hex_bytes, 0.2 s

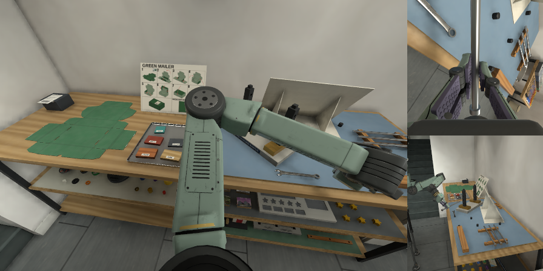R 456 420 302, 51 71 49, 57 -71 42, 10. Base. Camera 558, 0 66 75, 100 0 0

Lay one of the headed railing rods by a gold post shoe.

8487E88AD800800800FFF800800800
